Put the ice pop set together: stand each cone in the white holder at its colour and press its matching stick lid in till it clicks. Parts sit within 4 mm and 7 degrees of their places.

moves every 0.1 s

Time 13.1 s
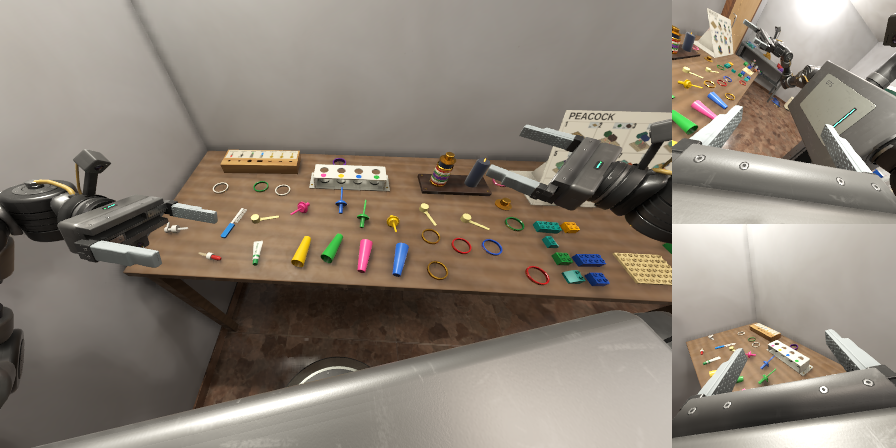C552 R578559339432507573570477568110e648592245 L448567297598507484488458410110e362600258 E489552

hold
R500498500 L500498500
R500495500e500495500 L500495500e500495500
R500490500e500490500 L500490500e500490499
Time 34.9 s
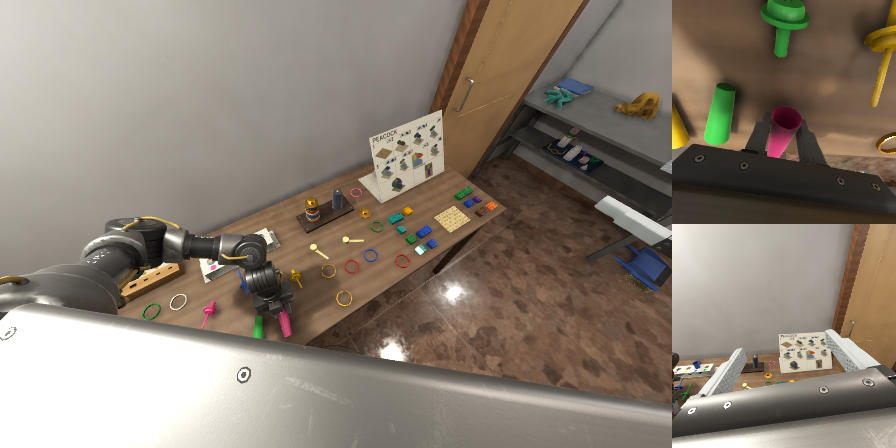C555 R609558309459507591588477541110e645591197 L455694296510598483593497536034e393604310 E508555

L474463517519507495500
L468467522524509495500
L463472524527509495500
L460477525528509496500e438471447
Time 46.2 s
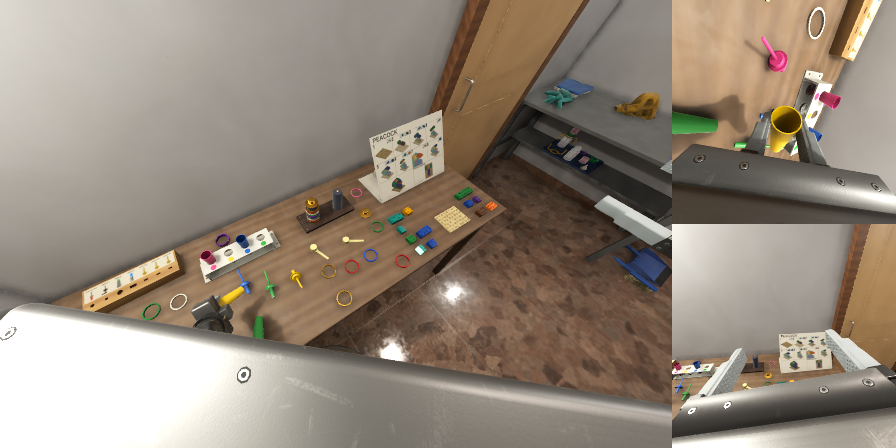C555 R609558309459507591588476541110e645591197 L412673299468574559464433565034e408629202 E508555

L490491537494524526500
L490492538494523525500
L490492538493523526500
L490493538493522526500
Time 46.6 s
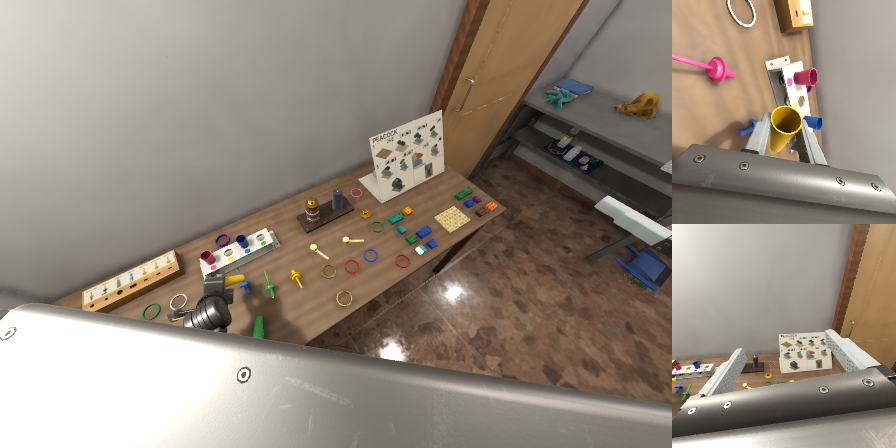C555 R609558309459507591588476541110e645591197 L408669314463567564513435575034e409635214 E508555

L490493539493522527500
L489494540492521527500
L489495541492520527500e486504538
L488497541492519527500e480500540
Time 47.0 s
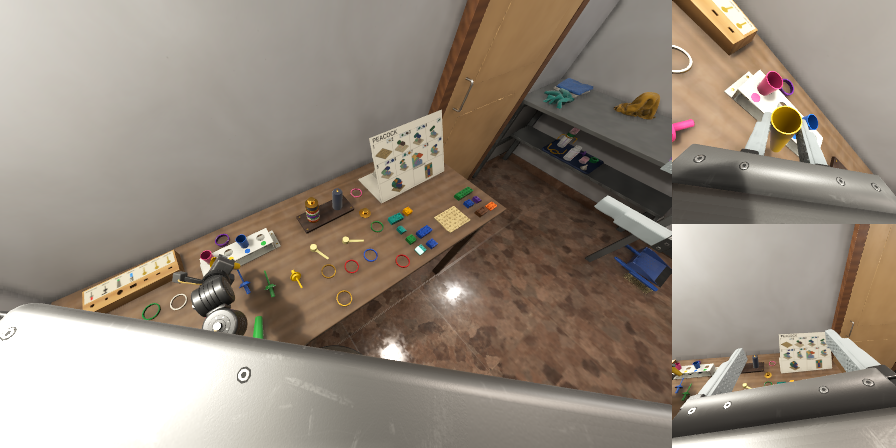C555 R609558309459507591588477541110e645591197 L404667331458559569556457571034e405637228 E508555

L488498540492518527500e480498538
L488500538492516525500e484497534
L490502531493513521500
L491503524494510516500
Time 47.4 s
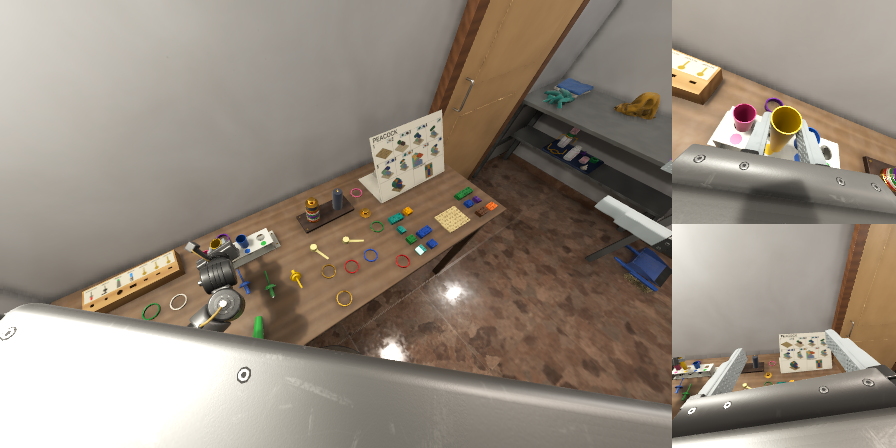C555 R609558309459507591588476541110e645591197 L399667346455551573581489558034e399636242 E508555

L493503517496506510500
L496503510498503505500
L498502504
hold
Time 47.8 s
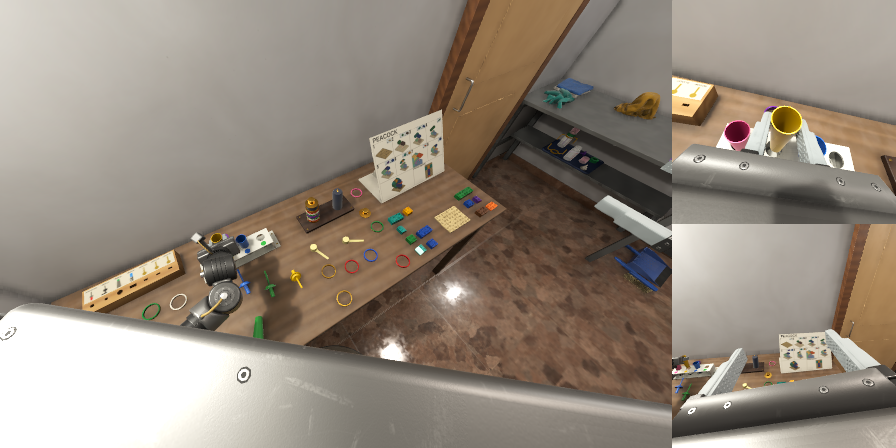C555 R609558309459507591588476541110e645591197 L397668351454549574585500553034e397636246 E508555

hold
L500503500
L499508500501500499500
L499514500
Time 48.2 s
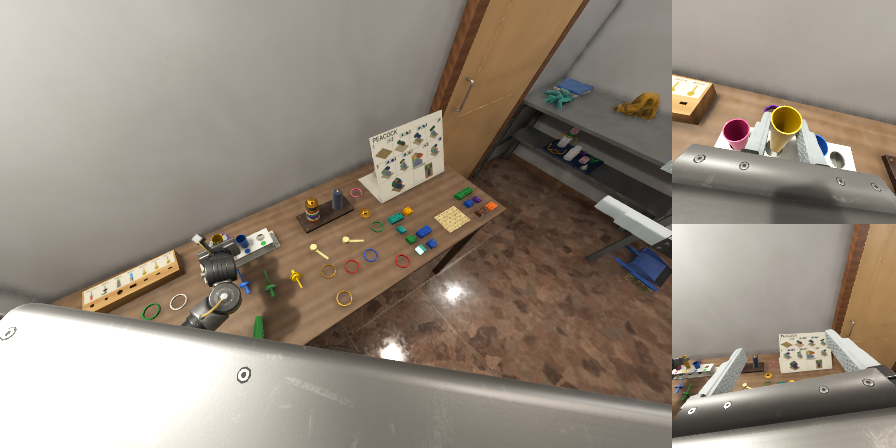C555 R609558309459507591588477541110e645591197 L397670351454549574585499553034e397636246 E508555

L500518499
L500521499
L500521499
L500519500
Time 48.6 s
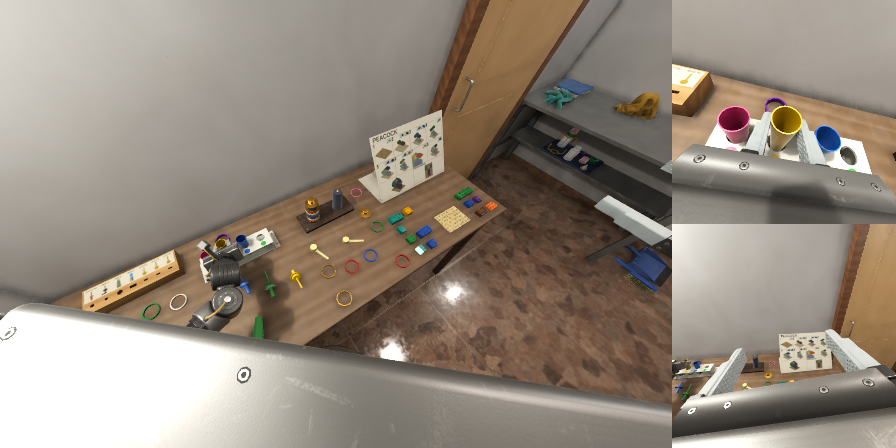C555 R609558309459507591588477541110e645591197 L397679351454549574585499553034e398636245 E508555

L501516500
L500512500
L500507500
L500505500
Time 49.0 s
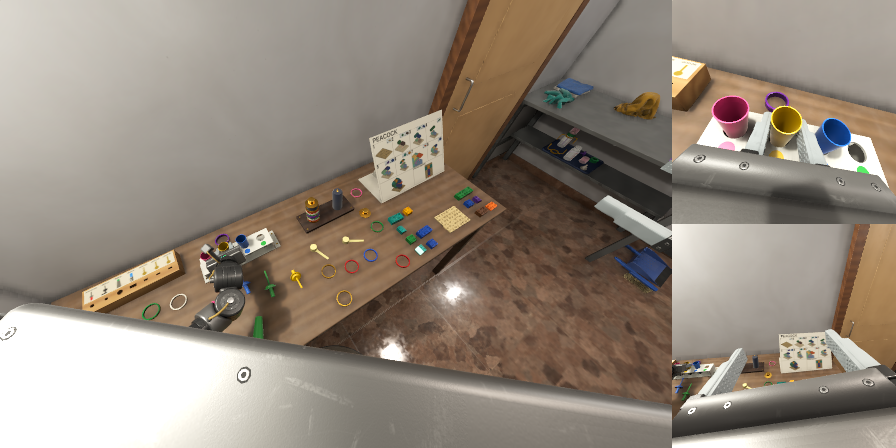C555 R609558309459507591588476541110e645591197 L397683351454549574585499553034e399637245 E508555

L500504500500500500514
L500502500
hold
hold
hold
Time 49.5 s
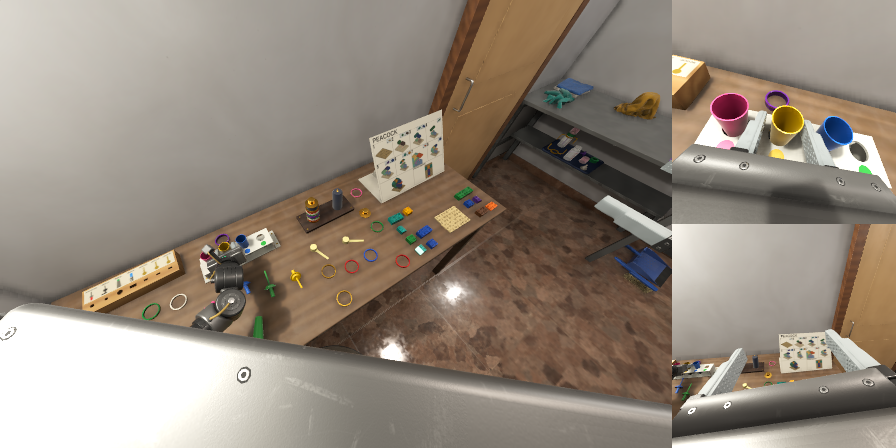C555 R609558309459507591588476541110e645591197 L397684351454549574585499553048e399637245 E508555

hold
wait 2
L503495495
L506490490500499498500
L510486483502496491500
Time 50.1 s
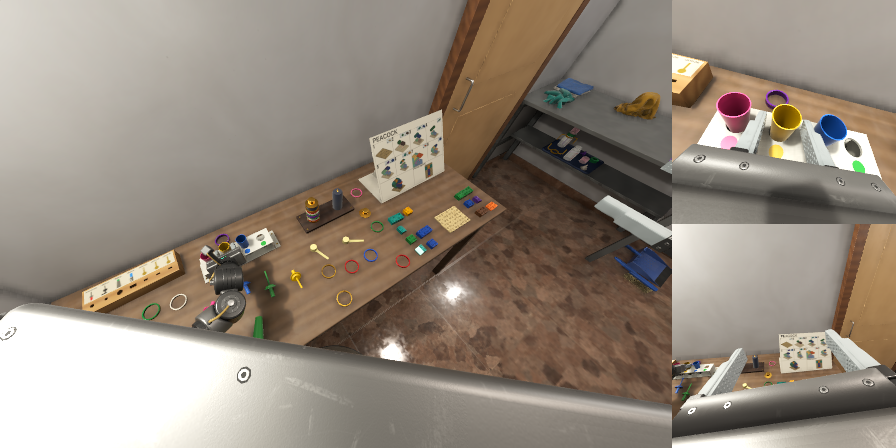C555 R609558309459507591588476541110e645591197 L398681348455550574584497554048e399637244 E508555

L512483478505491483512
L514485474507486475500
L515489474508483471500
L515493474507481470500
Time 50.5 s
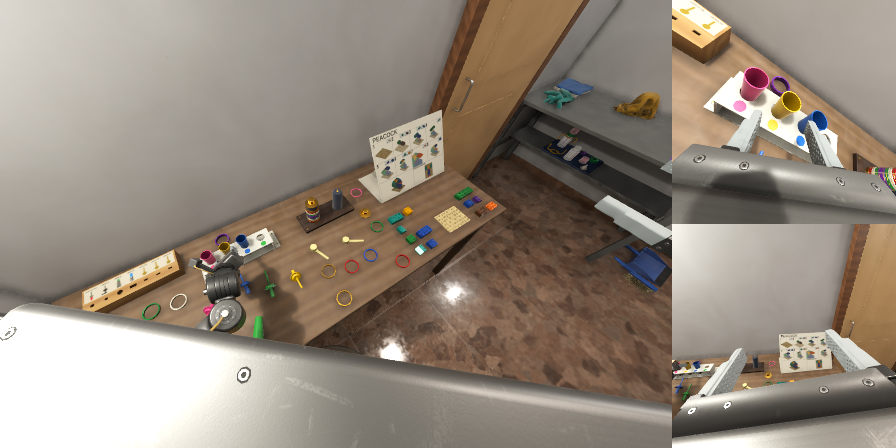C555 R609558309459507591588476541110e645591197 L404676338460558570564463567060e402637235 E508555

L514495474507480471500
L514497472506479471500
L515499471506478471500
L516500470505477472500
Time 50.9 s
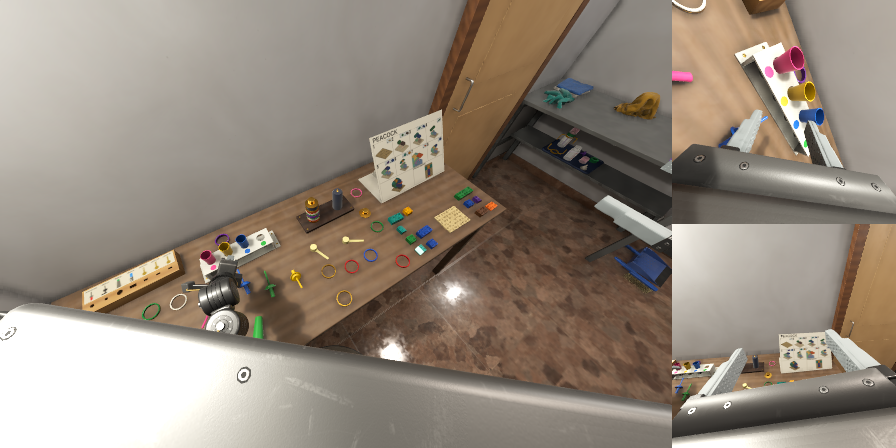C555 R609558309459507591588477541110e645591197 L410675328465567565527440576060e408638224 E508555

L516501469504477473500
L516502467504476473500
L517503467504476474500
L518505466503475475500
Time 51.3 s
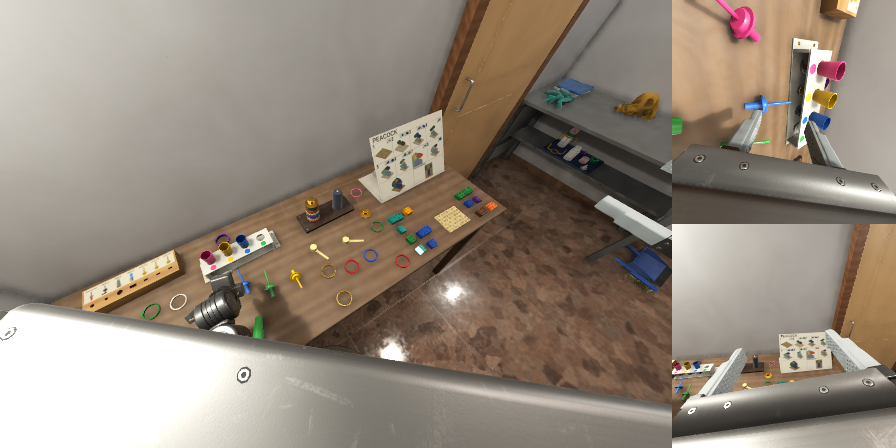C555 R609558309459507591588477541110e645591197 L418676313473577558471436571060e417637214 E508555

L518505465502475475500
L518506463501474476500
L518507463501473477500
L519509462500472477500e504487474
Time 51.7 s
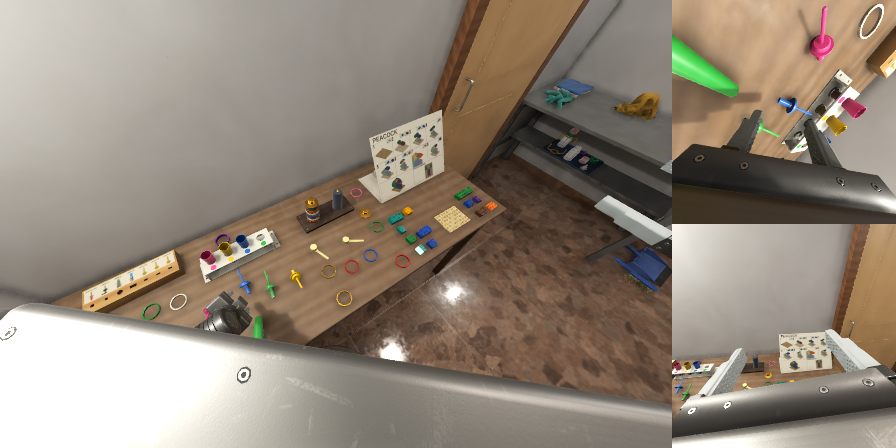C555 R609558309459507591588477541110e645591197 L425678298480584551428452550060e423633202 E508555

L519509462499473478500
L519510461499472478500
L520511461498472479500
L518512462498472481500
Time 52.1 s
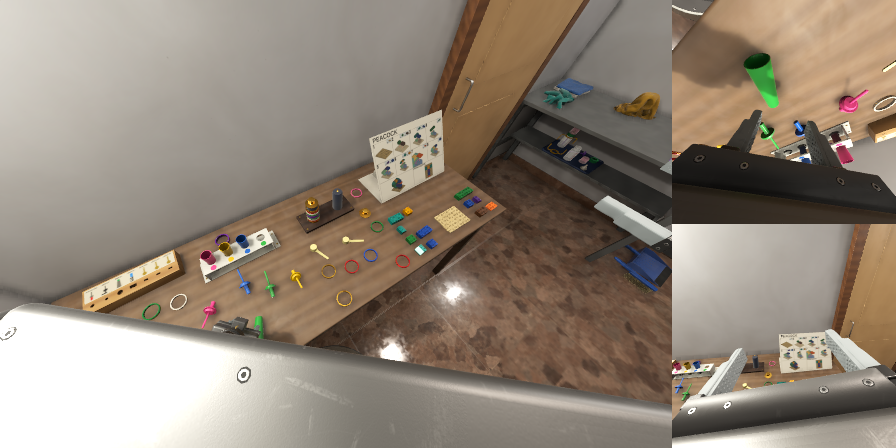C555 R609558309459507591588476541110e645591197 L432682284487589543405476521060e422627192 E508555

L517511466497474483500
L514511472497478486500
L510510480498482488500
L506508488499488492500
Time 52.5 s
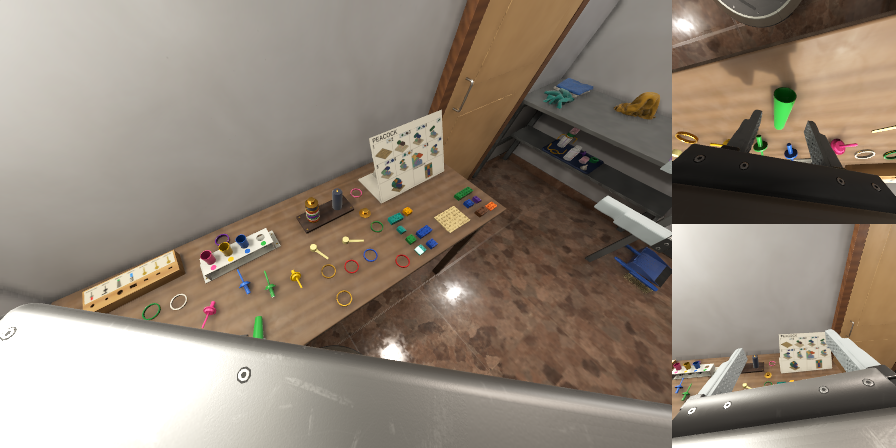C555 R609558309459507591588477541110e645591197 L438686272492593537401496490060e417621186 E508555

L503506494499493495500
L502503498499497498500
hold
hold
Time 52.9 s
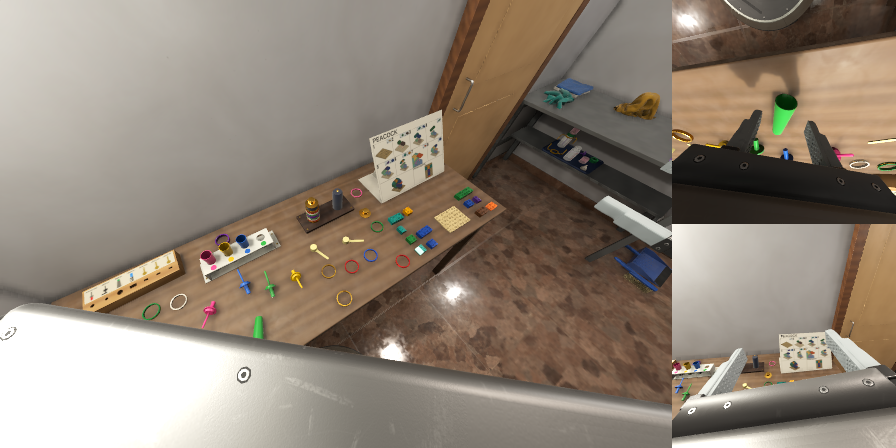C555 R609558309459507591588477541110e645591197 L439688270494593535401500483060e415621186 E508555

hold
hold
hold
hold
L499500501
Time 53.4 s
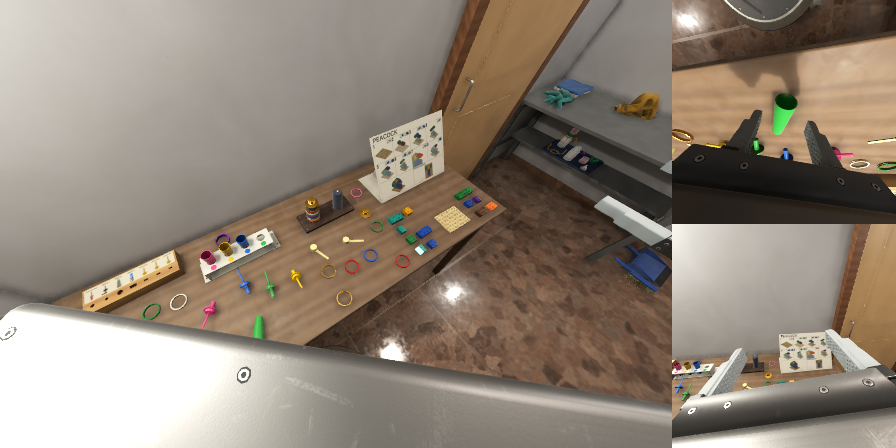C555 R609558309459507591588476541110e645591197 L439688270494593535401500483060e415621186 E508555

hold
hold
hold
L500506502
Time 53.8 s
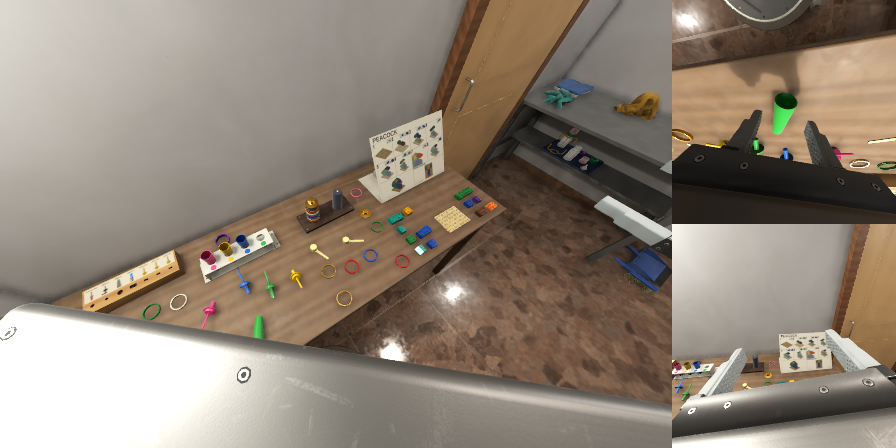C555 R609558309459507591588476541110e645591197 L439688271494593535401500483060e414621187 E508555

L499512504
L499520508
L498525509
L498524509e482507519
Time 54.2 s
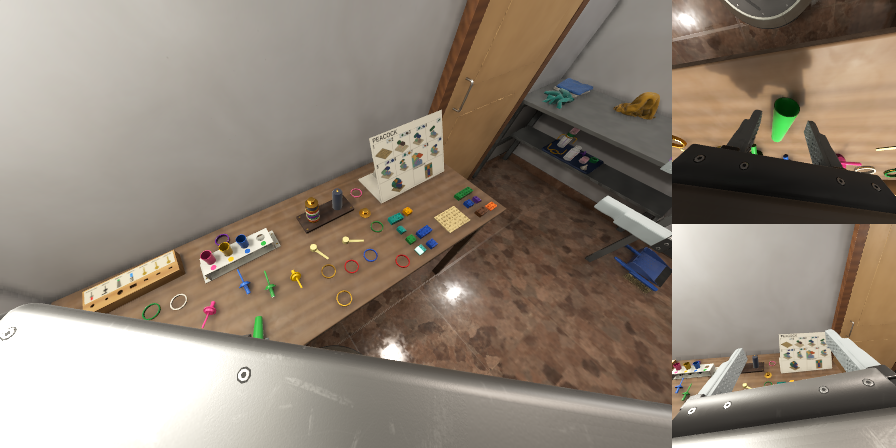C555 R609558309459507591588477541110e645591197 L438695273493593535401500483060e409623192 E508555

L498519507
L500513505
L500508503
hold
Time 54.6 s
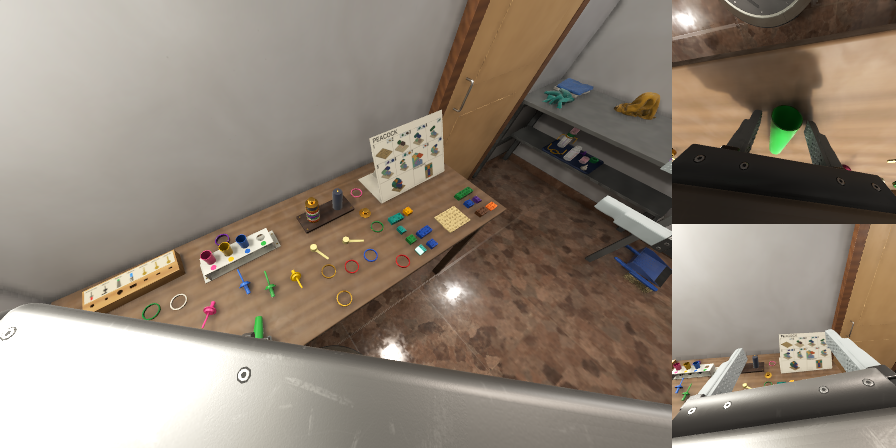C555 R609558309459507591588476541110e645591197 L438701276494593535401500483060e405625196 E508555

L500501500
hold
L500500500500500500471
hold
hold
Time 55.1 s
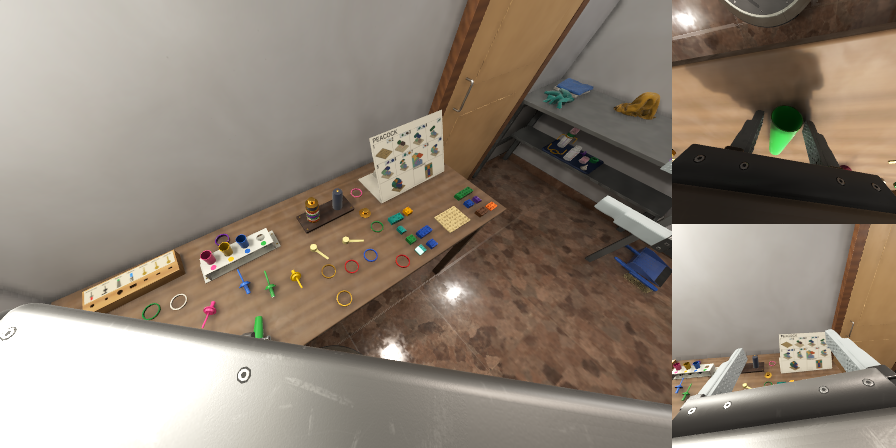C555 R609558309459507591588476541110e645591197 L438702276494593535401500483048e405625197 E508555

hold
hold
hold
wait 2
L500493500
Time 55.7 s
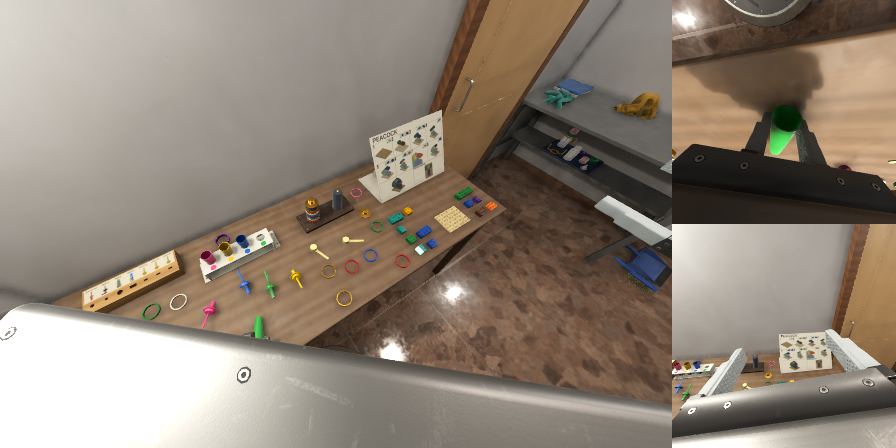C555 R609558309459507591588476541110e645591197 L438702276494593535401500483034e405625197 E508555

L500485502500501500500
L499475509501508504500
L497469516503517509500
L497469522505524513500
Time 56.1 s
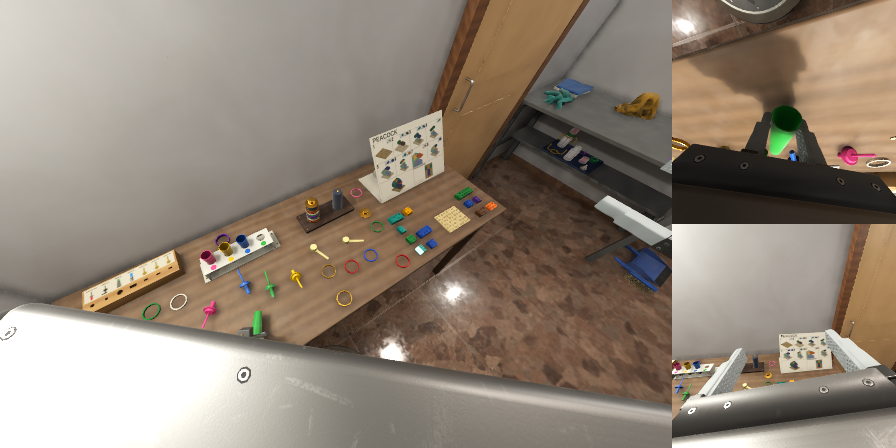C555 R609558309459507591588476541110e645591197 L438693279493592538400495494034e408625196 E508555

L496473526505529516500
L495478528505530518500
L495481530505531520500
L495483531505530521500
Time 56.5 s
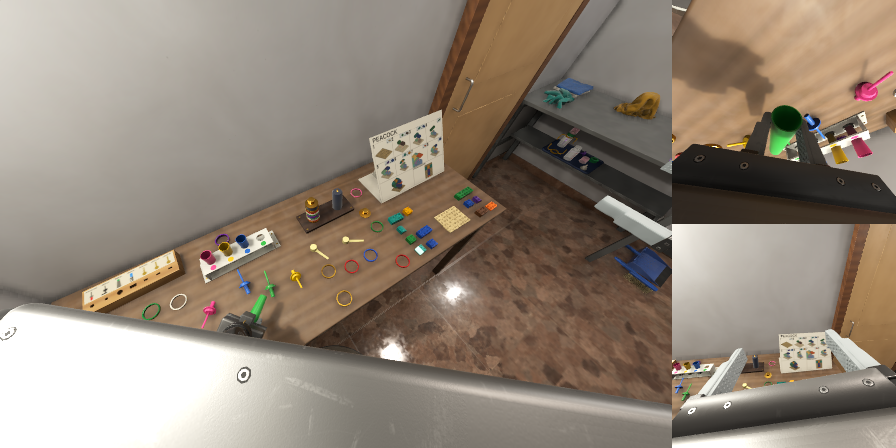C555 R609558309459507591588477541110e645591197 L436683290489587548411470534034e415629199 E508555

L496484532504529521500
L496485533504529523500
L495487534503529523500
L495488535503528524500
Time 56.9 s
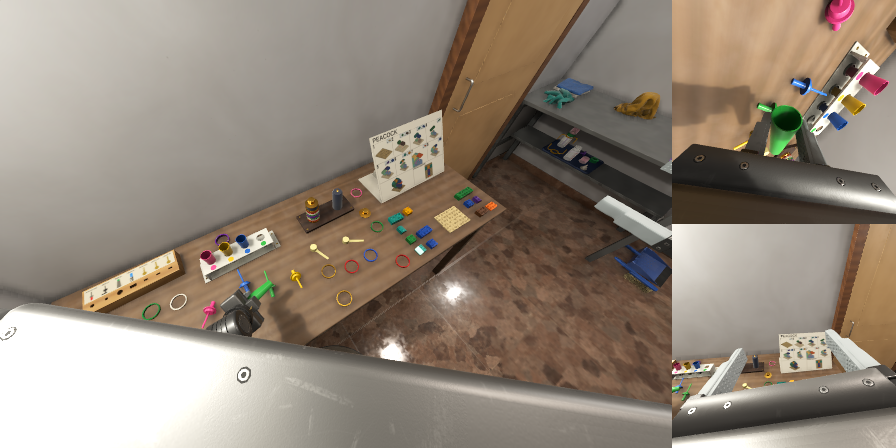C555 R609558309459507591588477541110e645591197 L434677302486581557439447559034e419634206 E508555

L495488535503527525500
L495489535503526525500e495508526
L495490536502525526500e490508528
L494491538502524526500e489507529
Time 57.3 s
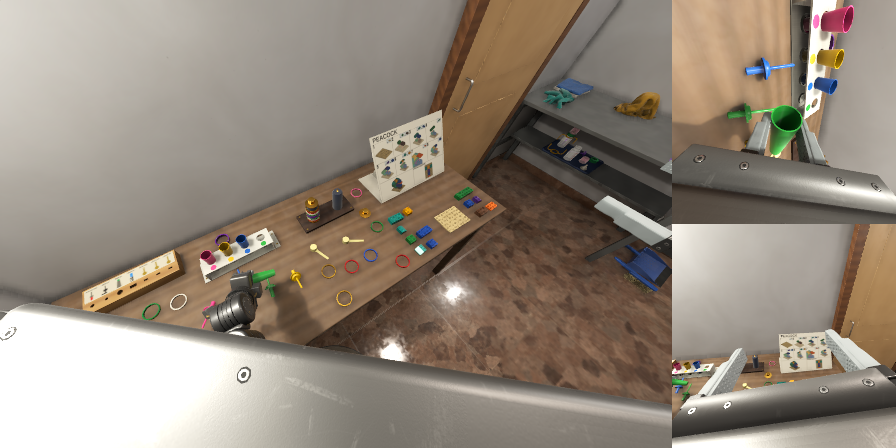C555 R609558309459507591588476541110e645591197 L432672319481572567494431572034e417638217 E508555

L495492538501524527500e490506529
L495492539501523528500
L495492539501522528500
L494493539501521528500
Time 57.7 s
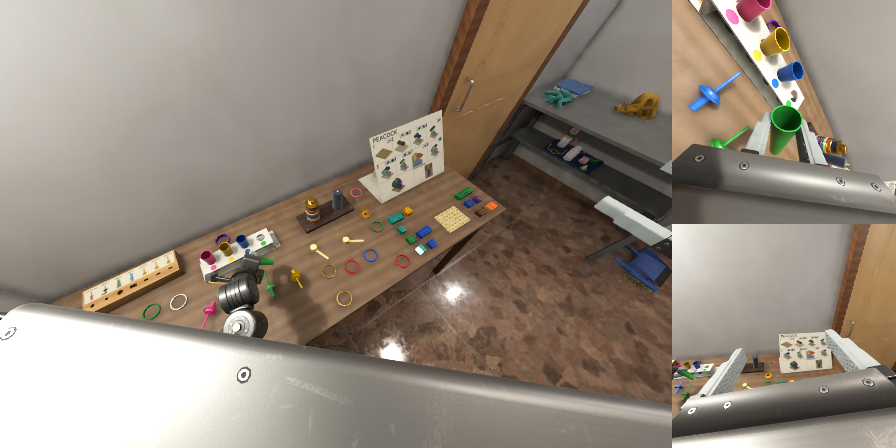C555 R609558309459507591588476541110e645591197 L430669335478563575543437565034e413640229 E508555

L494494540501520529500
L494495542500519530500
L495496542500518530500
L494498541500517529500
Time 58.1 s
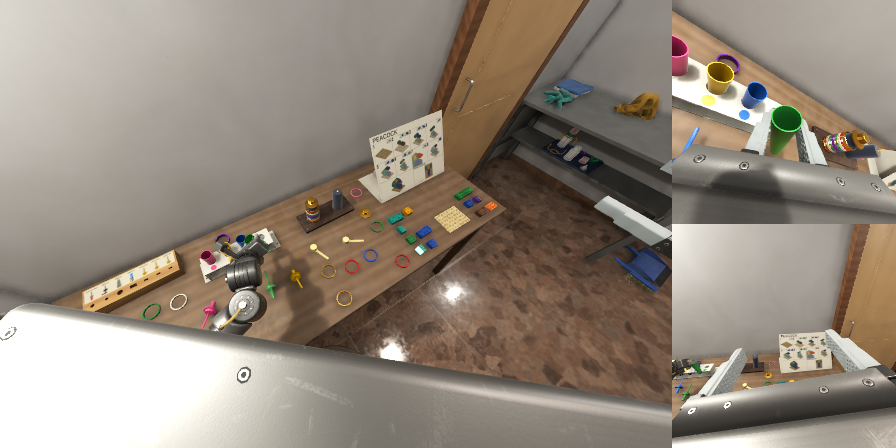C555 R609558309459507591588476541110e645591197 L428667352475552581581464547034e409640244 E508555

L494500538500515527500
L494501532499512523500
L495502525499509518500
L496503517500506511500
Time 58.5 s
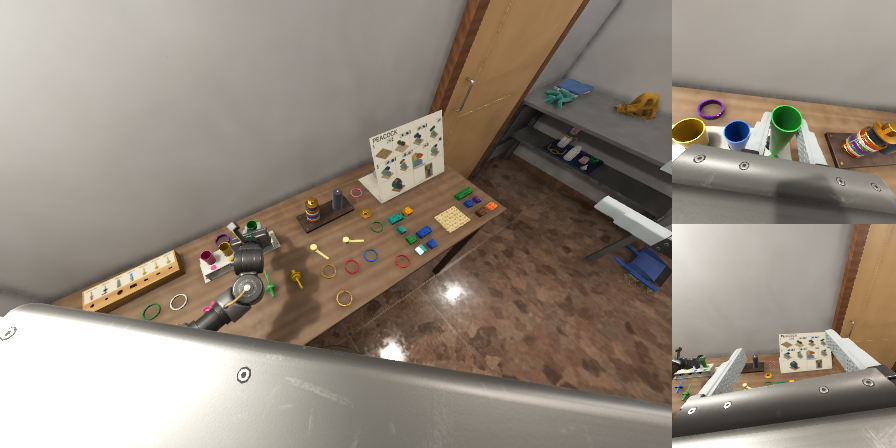C555 R609558309459507591588476541110e645591197 L425667365474544586595495532034e405639255 E508555

L498504511500503506500
L499502505
hold
hold
hold
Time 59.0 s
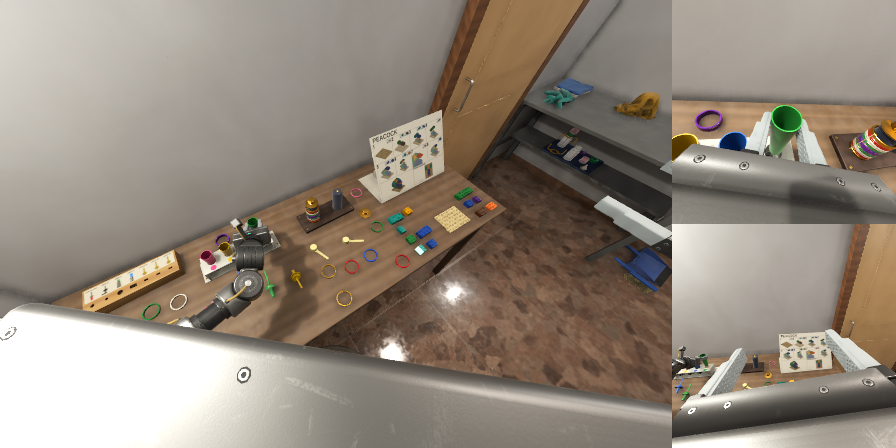C555 R609558309459507591588476541110e645591197 L425668368474543586596500529034e405638258 E508555

hold
L499504500
L499508500501500501500
L500514500
L501518499
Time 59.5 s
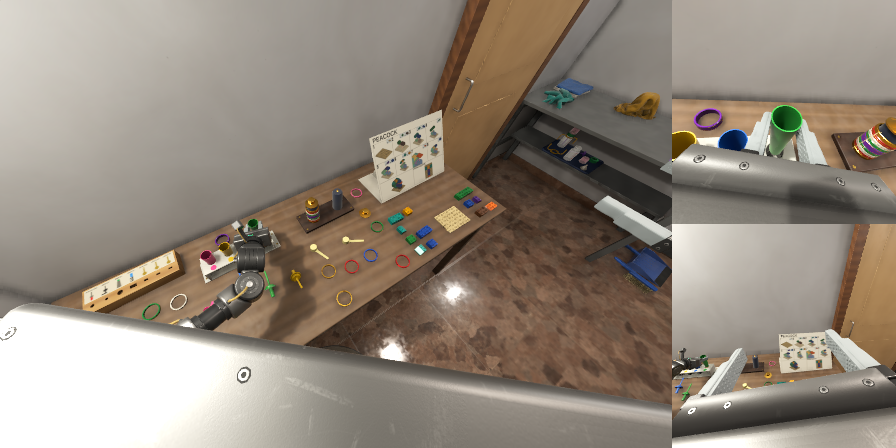C555 R609558309459507591588476541110e645591197 L424671368473542587596500529034e406639257 E508555

L500520499
L500521500
L500520500
L500517500
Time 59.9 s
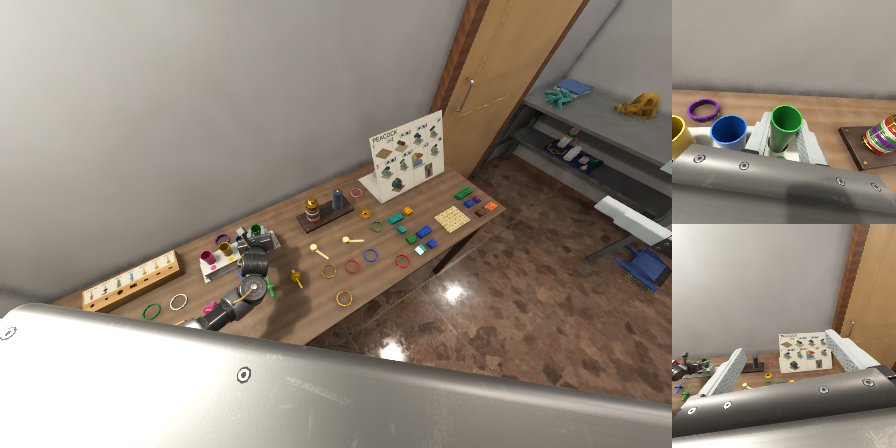C555 R609558309459507591588476541110e645591197 L424680368473542587596500529034e408639258 E508555

L500512500
L500507500
L500504500
L500504500500501500514
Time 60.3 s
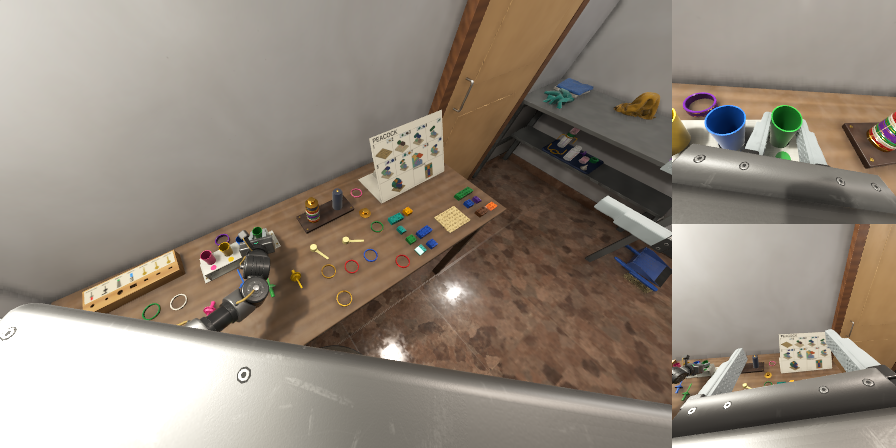C555 R609558309459507591588476541110e645591197 L424684368473542587596500529034e409640258 E508555

hold
L500501499500500500500
hold
hold
